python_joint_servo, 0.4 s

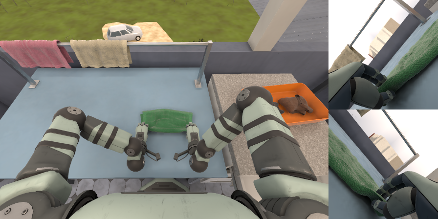R joints 87 13 27 124 12 105 -16, 415 -122 825, 56 0 -83, 83 -2 56, 9, tips 14 30 103, 18 51 106, 4 51 105, -10 49 102. L joints 71 23 55 120 53 107 -6, 418 94 825, 56 -1 -83, -83 1 -56, 9, tips 13 -29 103, 18 -51 106, 3 -51 105, -11 -50 102. Torso joints 757. Base. Head 0 57. Camera 124 0 1476, 54 0 -84, 0 -100 0
right.servo_j([1.518, 0.218, 0.471, 2.162, 0.218, 1.830, -0.288])
right.gripper.move(0.009)
right.move_thumb(0.014, 0.030, 0.103)
right.move_index(0.018, 0.051, 0.106)
right.move_middle(0.004, 0.051, 0.105)
right.move_ring(-0.010, 0.049, 0.102)
left.servo_j([1.239, 0.396, 0.960, 2.095, 0.924, 1.872, -0.101])
left.gripper.move(0.009)
left.move_thumb(0.013, -0.029, 0.103)
left.move_index(0.018, -0.051, 0.106)
left.move_middle(0.003, -0.051, 0.105)
left.move_ring(-0.011, -0.050, 0.102)
torso.move(0.757)
base.move(0.000, 0.000, 0.000)
head.move(0.000, 1.000)

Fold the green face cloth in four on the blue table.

right.servo_j([1.511, 0.221, 0.472, 2.186, 0.215, 1.860, -0.294])
right.gripper.move(0.023)
right.move_thumb(0.013, 0.022, 0.105)
right.move_index(0.018, 0.057, 0.105)
right.move_middle(0.004, 0.057, 0.106)
right.move_ring(-0.010, 0.058, 0.102)
left.servo_j([1.219, 0.411, 0.972, 2.123, 0.908, 1.903, -0.133])
left.gripper.move(0.023)
left.move_thumb(0.013, -0.021, 0.105)
left.move_index(0.018, -0.057, 0.105)
left.move_middle(0.003, -0.056, 0.105)
left.move_ring(-0.011, -0.058, 0.102)
